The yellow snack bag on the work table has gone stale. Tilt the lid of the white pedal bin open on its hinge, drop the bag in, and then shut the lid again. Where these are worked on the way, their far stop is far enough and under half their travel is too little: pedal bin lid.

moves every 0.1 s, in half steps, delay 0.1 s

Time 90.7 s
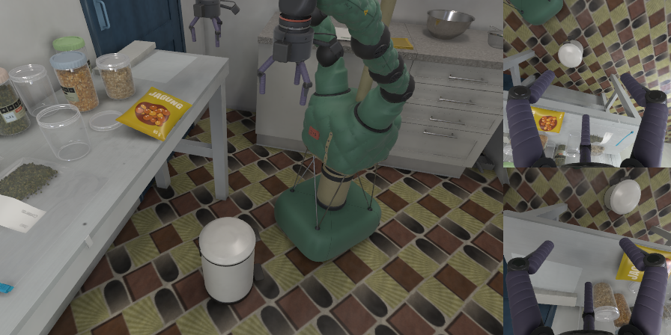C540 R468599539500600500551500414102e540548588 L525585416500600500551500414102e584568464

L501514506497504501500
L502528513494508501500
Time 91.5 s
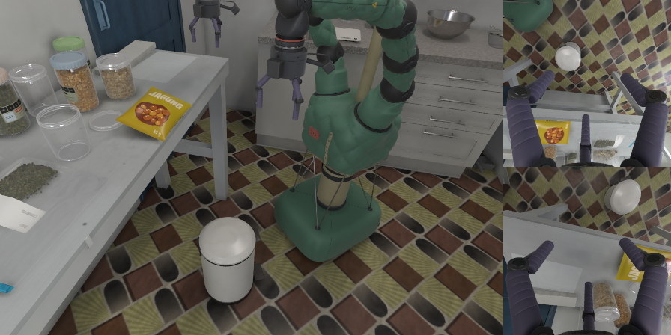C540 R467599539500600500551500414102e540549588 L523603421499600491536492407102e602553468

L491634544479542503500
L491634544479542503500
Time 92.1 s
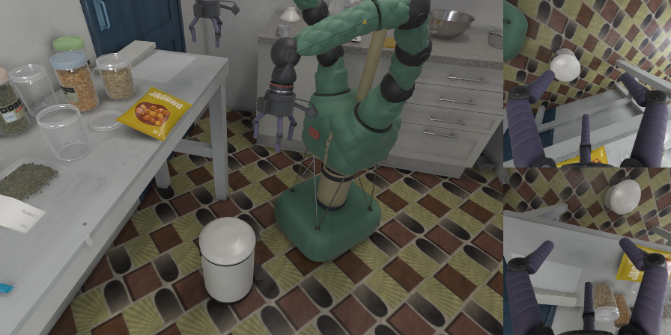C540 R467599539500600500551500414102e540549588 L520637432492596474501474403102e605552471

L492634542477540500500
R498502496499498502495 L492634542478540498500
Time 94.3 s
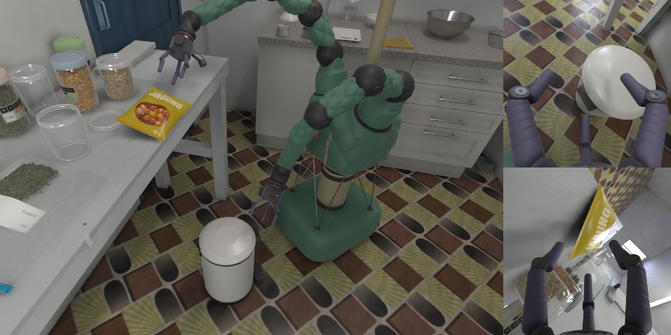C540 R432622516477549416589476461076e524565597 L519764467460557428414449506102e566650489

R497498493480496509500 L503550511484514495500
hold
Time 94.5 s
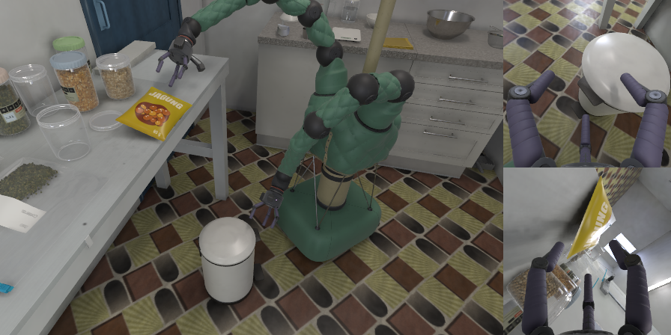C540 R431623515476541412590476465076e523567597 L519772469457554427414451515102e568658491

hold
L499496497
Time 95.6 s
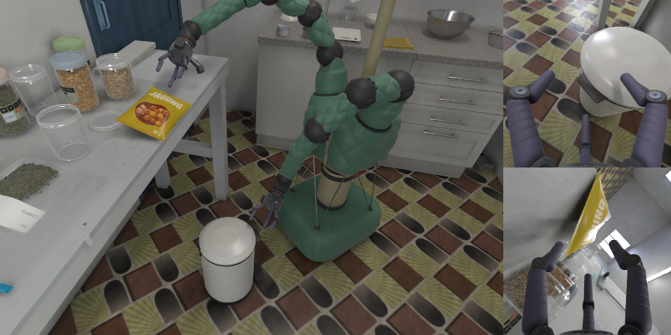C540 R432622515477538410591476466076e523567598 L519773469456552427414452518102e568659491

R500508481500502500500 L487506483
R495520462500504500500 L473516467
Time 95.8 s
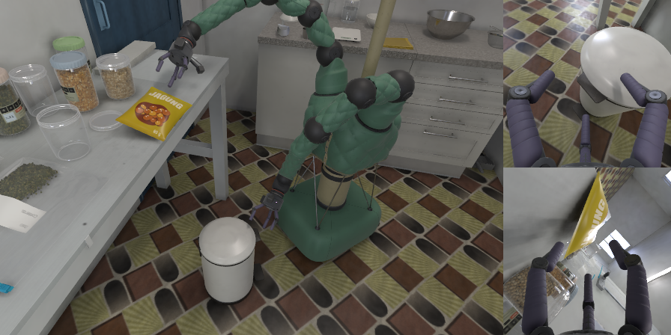C540 R431622515476538410591476466076e523567597 L519773469456552427414452518102e568659491

R490534437 L460526451
R485534425500504500500 L461528450500502500500
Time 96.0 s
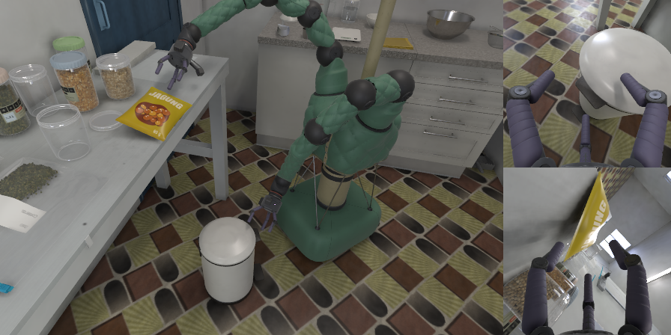C540 R431625510475538411590476465076e522569595 L516775465456552427414452518102e568662490

R485524422 L465506457499504497500
R484512427 L475478473497508493500
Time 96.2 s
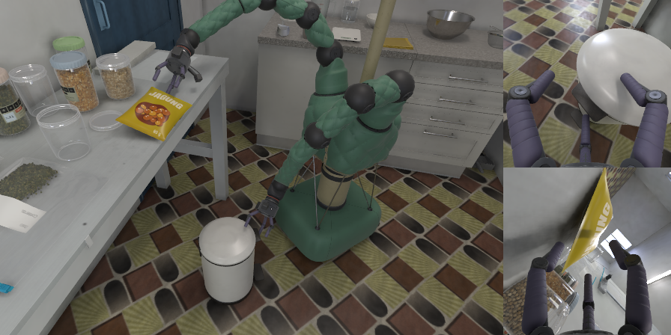C540 R429628504475538411590475464076e519572591 L513778461456552427414453518102e569665488

R487502438 L474440489491516488500
R488498450500502500460 L473412502487522483500
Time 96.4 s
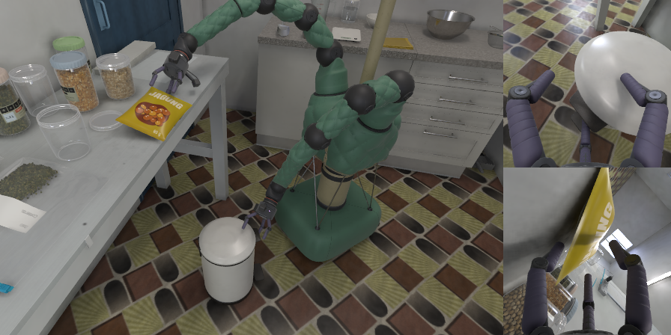C540 R427629498475538411590476464076e518575587 L511774459455553428413456522102e568661487

R494498468500502500460 L460390504483528478500
R498498485500502500460 L448376503480530476500
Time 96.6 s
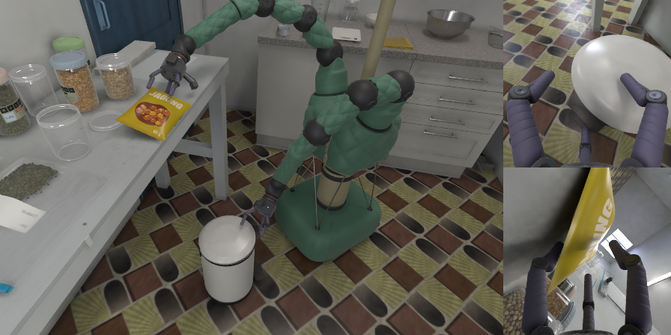C540 R427629494474538411590475463076e517576585 L508766460453552429412462530102e566653486

L433372501478532475500
L423372502480532476500
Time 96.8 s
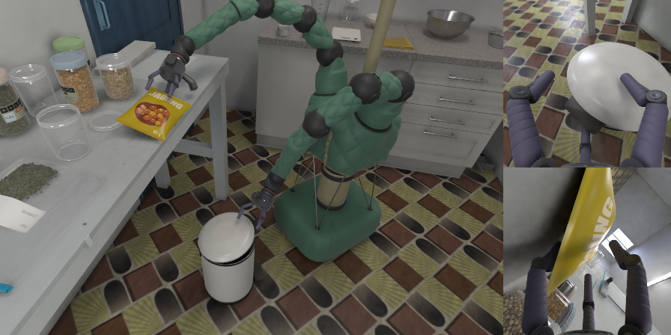C540 R426629494474538411590475463069e517576585 L503756460450552431413471541102e564644485

R504494500500500500460 L414378498479532477500
R504492500500500500460 L405384498480532478500
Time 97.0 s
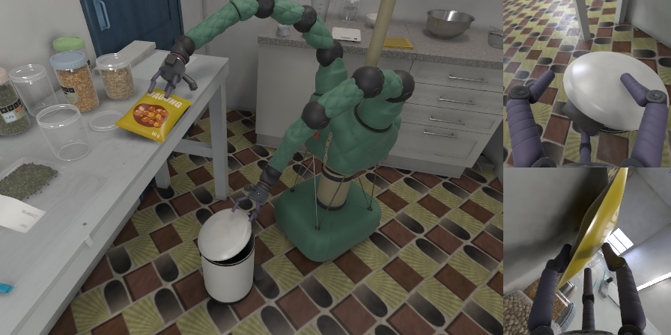C540 R426629494474538411590475463045e517576585 L497746460448552432416480550102e562635485

R504492500500500500490 L397394495479532480500
R503490499502500501490 L389400492480532483500
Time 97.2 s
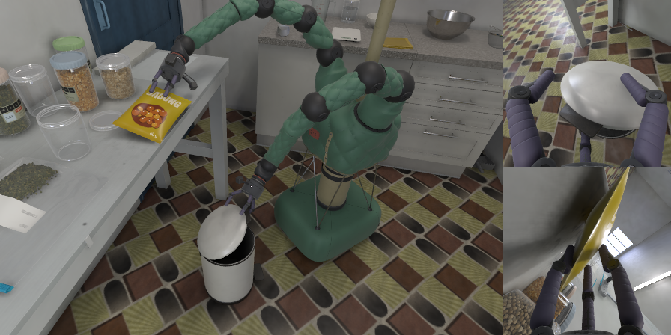C540 R426628494474537411590474464039e517576585 L489738460445551434420488558102e560629485

R503484499502500501490 L382408493479534485500
R503474499503500502490 L379414491480536487500
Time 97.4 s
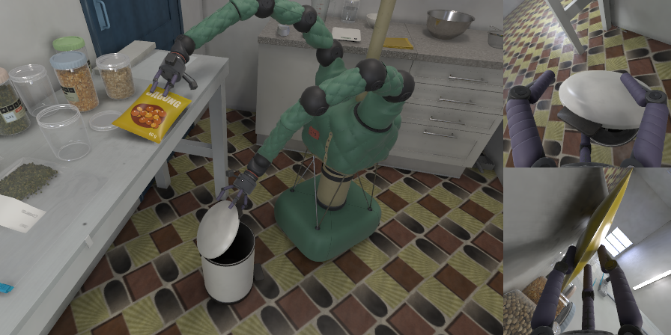C540 R426628494475537411590475464037e517576585 L479730459441550437425496566102e559624485

R508446498502500501490 L375424493478540491500
R514422497502500501490 L374434495476542492500
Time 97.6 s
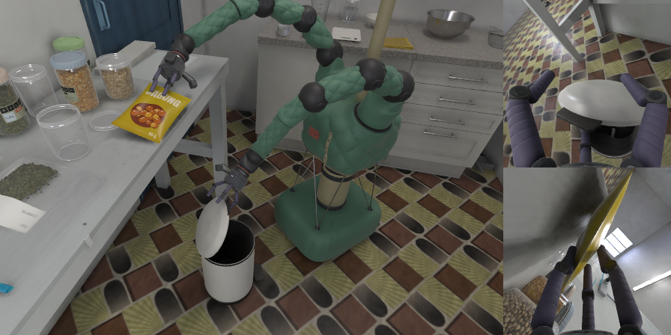C540 R426625494474538411590475464035e517575585 L468724458436549440433503574102e557622485

R519402495502500501490 L374450495475542491500
R521402497502500501490 L377460497475540491500
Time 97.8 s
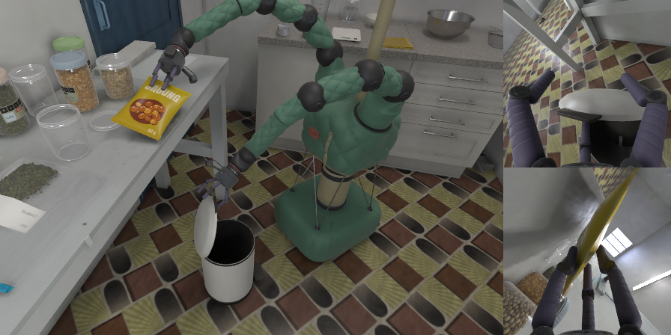C540 R428618494474538411590475464032e520571585 L457719458431546445442510581102e556623486

R515428498500500500490 L395476498476536492500
R511460497500500500490 L418486499480530495500
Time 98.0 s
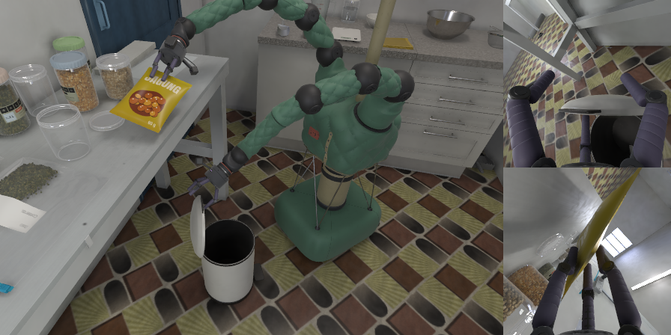C540 R429610493474538411590476463031e522567586 L447717458426544449452518586102e554627486

L451496500488520497500
hold
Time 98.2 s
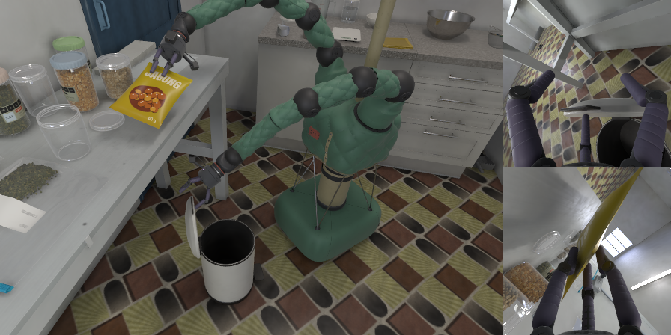C540 R429609493474538411590475463031e522567586 L442716458423543452458523588102e553630487

L497498501
hold
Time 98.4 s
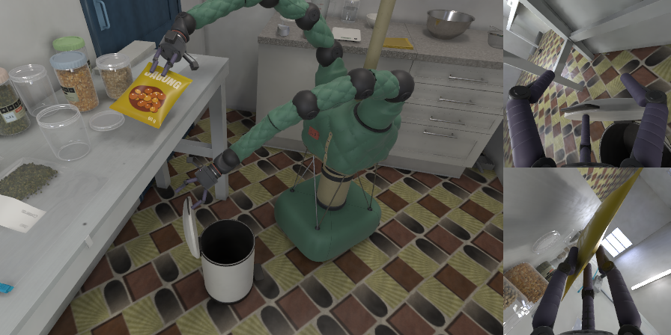C540 R429609493474538411590476463031e522567586 L441716458423543453460524588102e553631487

hold
hold
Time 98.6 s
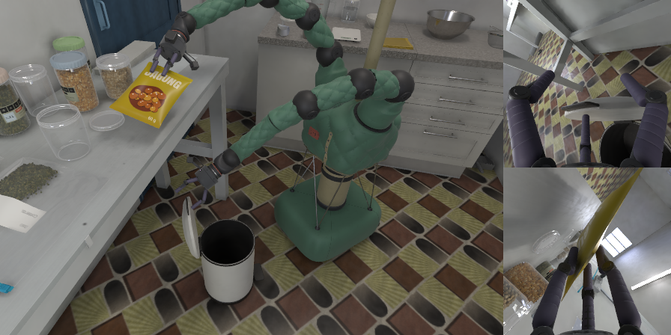C540 R429609493474538411590476463031e522567586 L441716458423543453460524588102e553631487

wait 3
L504498500
hold
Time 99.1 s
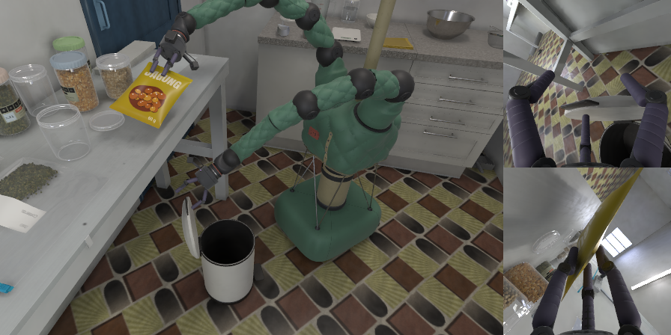C540 R429609493474538411590476463031e522567586 L441717458423543453460523588102e553631487

hold
hold
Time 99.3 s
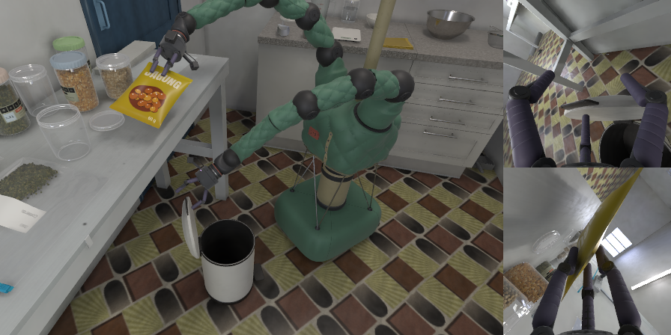C540 R429609493474538411590476463031e522567586 L441717458423543453460523588102e553631487

R530500493504498498500 L516476508500498500500
R559502485509494494500 L537458513502496501500
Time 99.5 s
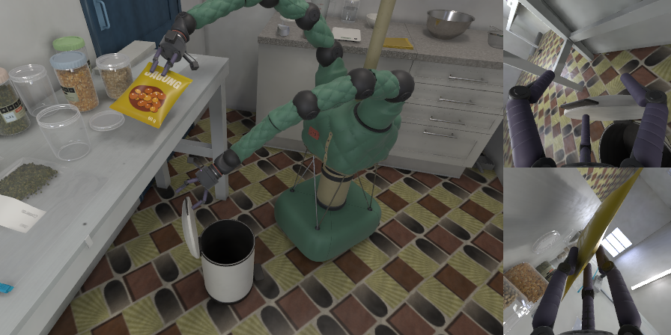C540 R430609493474539411590475463031e522567586 L442717458423543453459523588102e553630487

R599506474515492491500 L575452509503488502500
R622508467519488488500 L611462496505482503500
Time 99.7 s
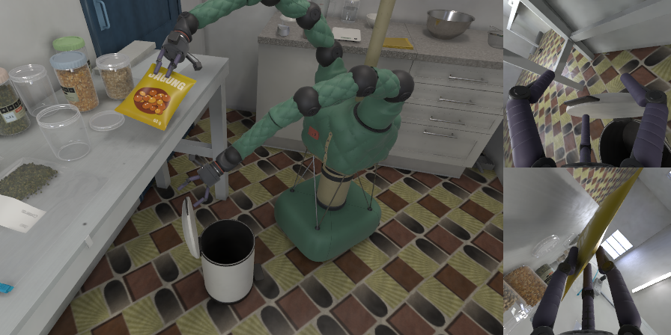C540 R436610491477542412590475464031e526563586 L446712459423543452458523588102e555623486

R635514464523488486500 L636478486505478503500
R638516463524486484500 L646486478505476503500
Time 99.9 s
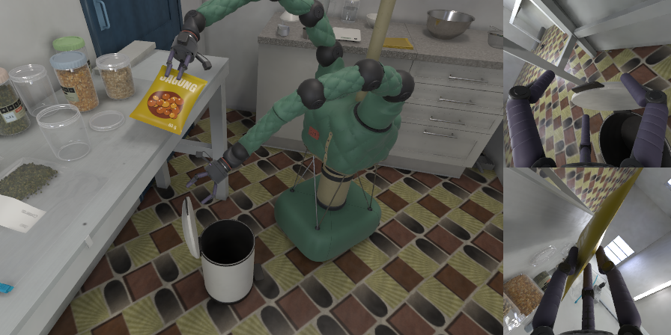C540 R447611488482549415590474466031e530559587 L457710459426543448452521585102e558617484

R636526462525488483500 L647490476507474504500
R631540464525490483500 L648490474507472504500
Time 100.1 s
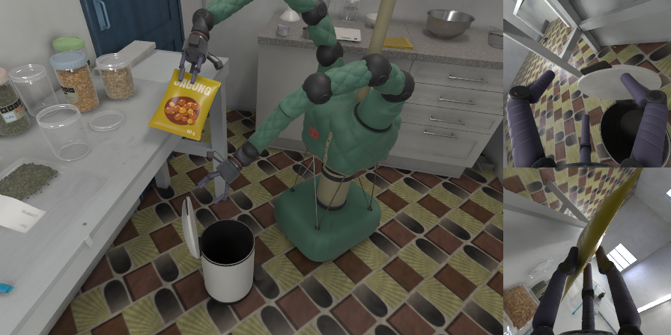C540 R459613485487555418590472467031e534556587 L469709457429543444446519582102e561611481

R617564464526494481500 L648490474507472504500
R600586468529498480500 L648490474505472503500
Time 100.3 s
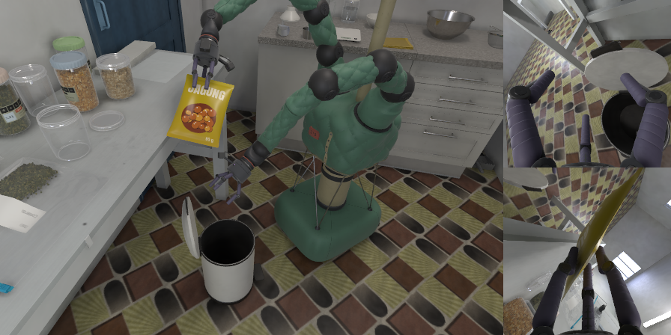C540 R469618482492562422589470467031e537554585 L480709455433543440440516578102e565607479

R576608472527502479500 L648492474505474503500e540462470
R554624474526506481500 L648492474505474503500e538466469
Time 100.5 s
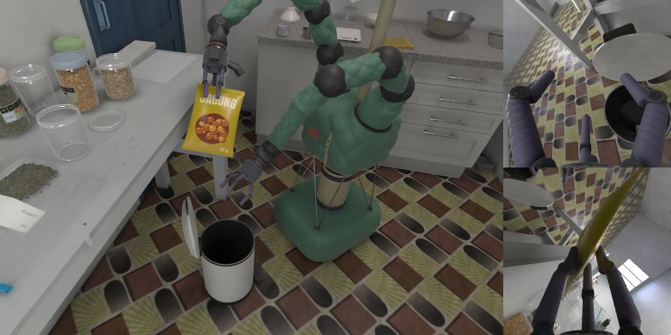C540 R476627480496569428587467464031e537554582 L493708453437544436434514574102e569604477

R529632480522510483500 L648490474507474504500
R512636484521514485500 L648490474507472504500
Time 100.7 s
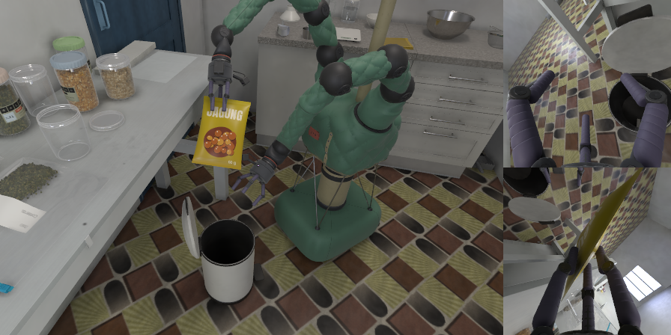C540 R479638478498574433585465459031e535557578 L505708451441544432429512570102e572601474

R500636488520516487500 L648490474507472504500
R495636490520516487500 L648490474505472503500
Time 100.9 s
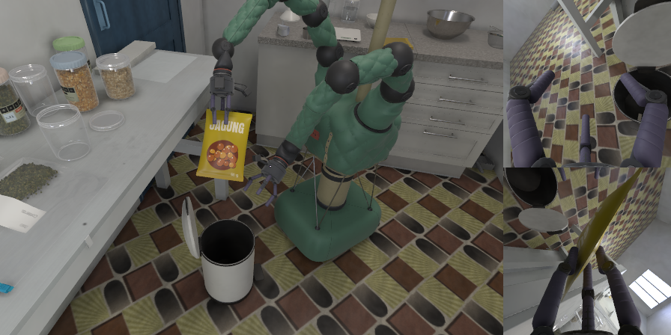C540 R479650477498578437581464454031e532561574 L517707448446545429424509564102e576598472

R490636489520516487500 L648490474505474503500
R490638489517516487500 L646490478505474503500
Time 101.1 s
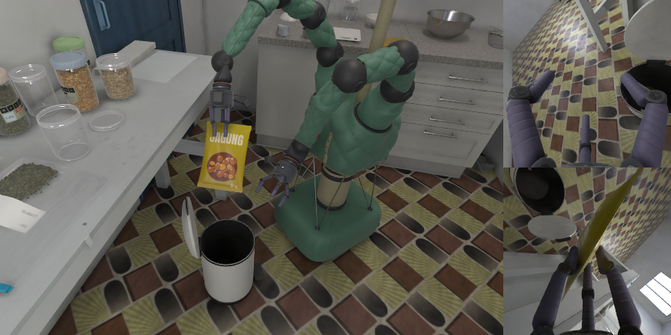C540 R479661476499582442577464448031e528567569 L529706446451546426419508559102e580596469

R489638491517516487500 L630492480505476503500
R491638492517516487500 L607492484503480502500
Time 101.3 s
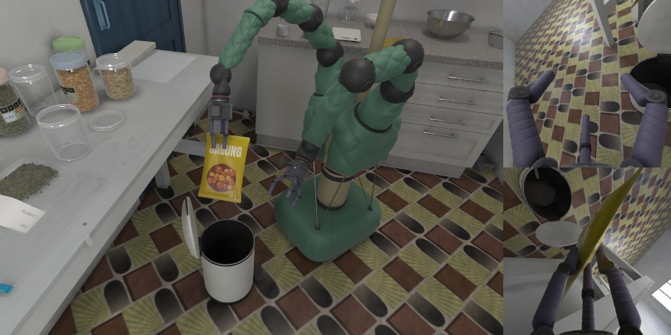C540 R478673475500584446573464443031e524573564 L540706445455547424416506553102e585595467

R491636492519516488500 L568494488502486501500
R491636492517516487500
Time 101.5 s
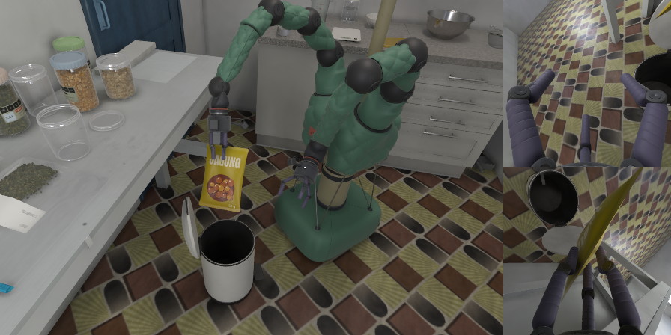C540 R477685474501587451569464437031e521581560 L547705443458547422413505549102e588594465

R492636490516516489500
R494636491515514488500
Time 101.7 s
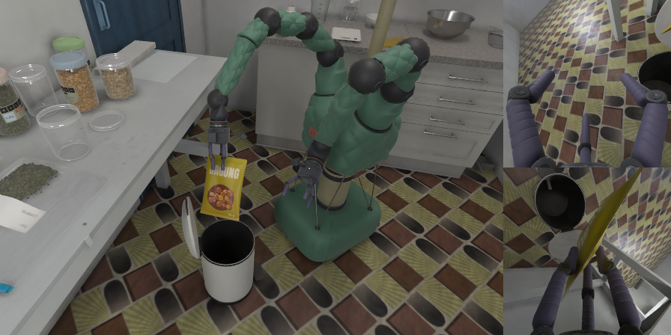C540 R476697473502590456565465433031e518589555 L549705443459547422413505548102e588594465

R496636491514514490500 L502498501
R498636492511514490500
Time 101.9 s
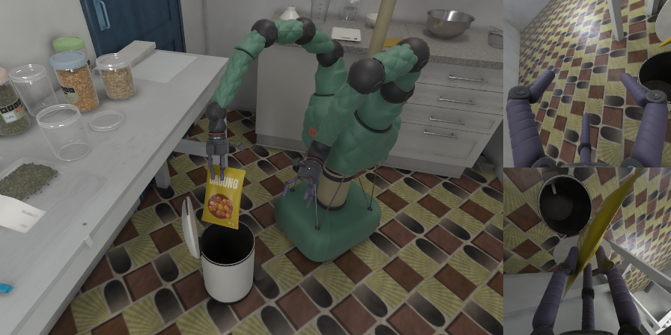C540 R475708472504591460561466429031e516599551 L549705443460547422412505548102e588594465

R500636493507512493500
R503636492504512493500
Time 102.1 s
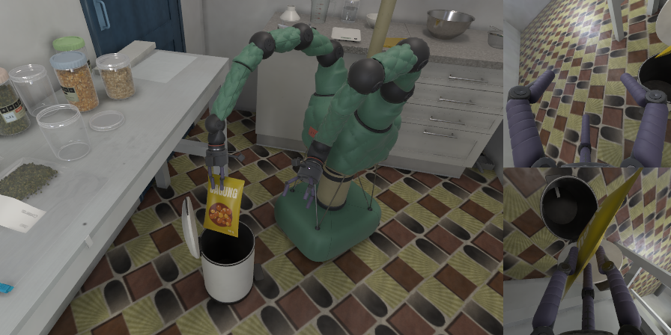C540 R475720471505592462557466425031e515608547 L549705443460547422412505548102e588594465

R504636493500510496500
R507636493498510496500
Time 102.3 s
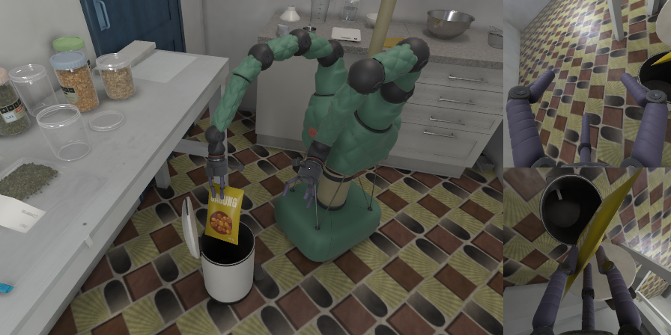C540 R475732470506593463554466423031e515619545 L549705443460547422412505548102e588594465

R509636494495510497500
R510632492493508496500
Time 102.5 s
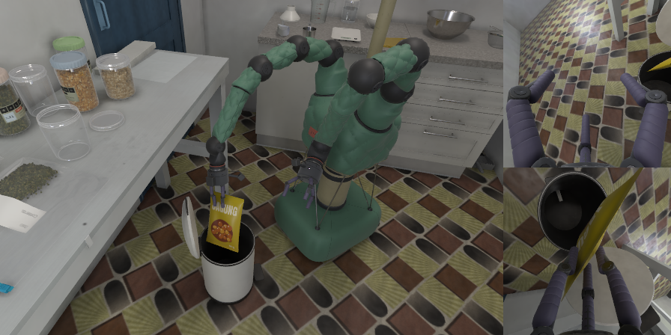C540 R476744470506592462552465422031e515629543 L549705443460547422412505548102e588594465

R509618494495508497500
R508596495494506499540
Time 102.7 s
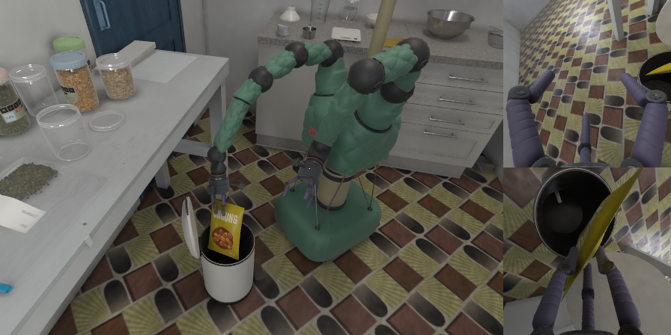C540 R477755469507592461549462422031e516641542 L549705443460547422412505548102e588594465

R504556498
R503524499
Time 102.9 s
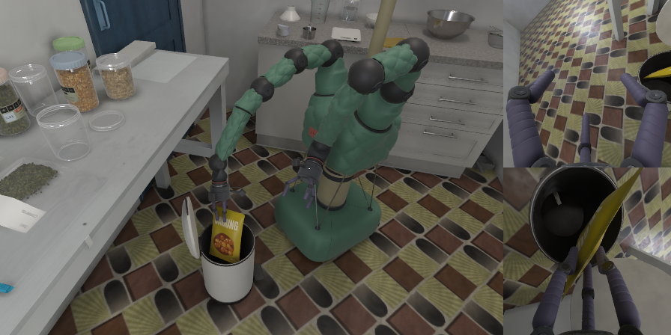C540 R477762469506591459548461421031e518648542 L549705443460547422412505548102e588594465

hold
R500496500
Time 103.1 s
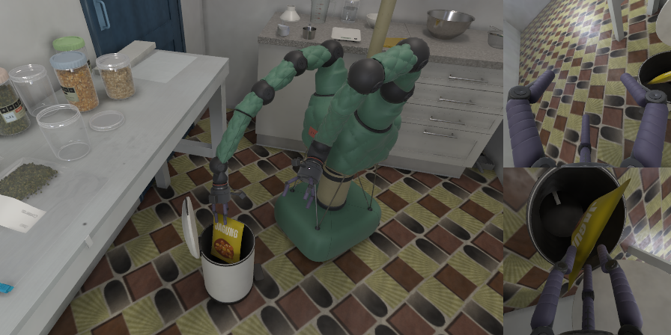C540 R477762469506591459548461421054e518649542 L549705443460547422412505548102e588594465

hold
hold
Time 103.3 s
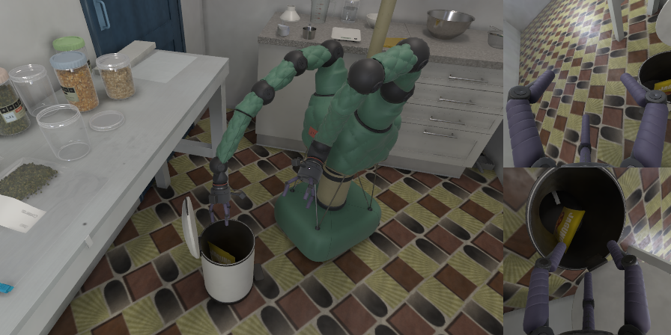C540 R477763469506591459548461421071e518649542 L549705443460547422412505548102e588594465

hold
hold
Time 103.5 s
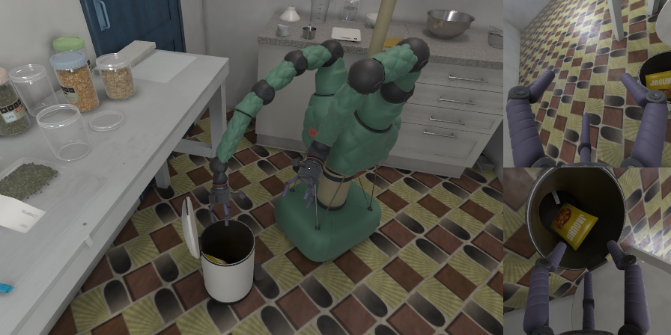C540 R477763469506591459548461421071e518649542 L549705443460547422412505548102e588594465

hold
hold
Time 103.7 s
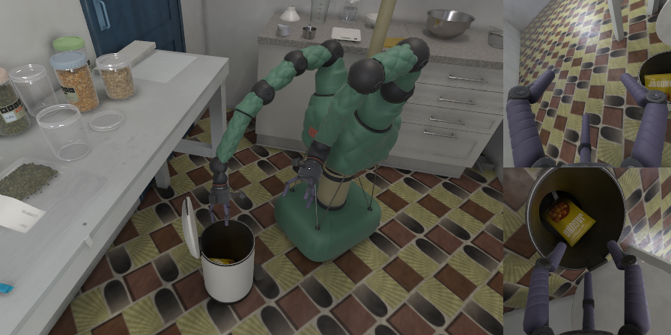C540 R477762469506591459548461421071e518649542 L549705443460547422412505548102e588594465

hold
R501498503 L501496503
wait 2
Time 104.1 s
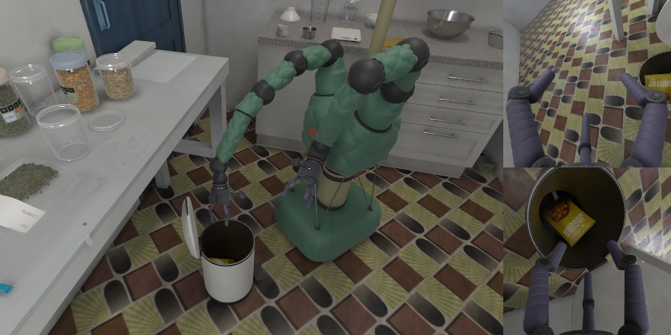C540 R477763469506591459548461421071e518649542 L549705443460547422412505548102e588594465

R499496502
hold
hold
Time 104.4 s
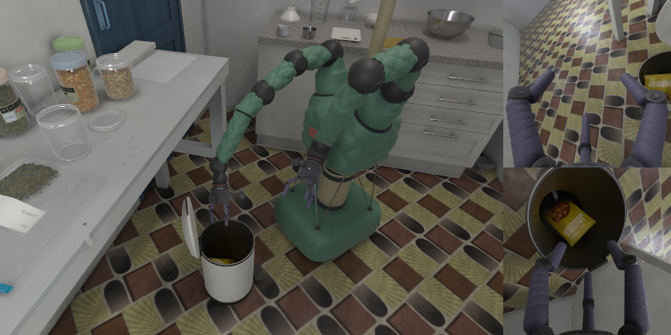C540 R477763469506591459548461421071e518649542 L549705443460547422412505548102e588594465

hold
R503492511493502496500
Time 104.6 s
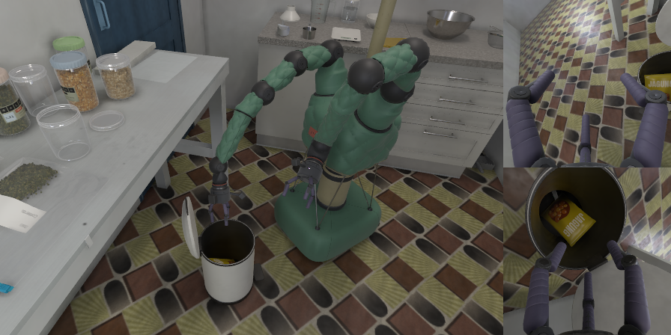C540 R477763469506591459548461421071e518649542 L549705443460547422412505548102e588594465

R501486522484504488500
R499478535472508480500
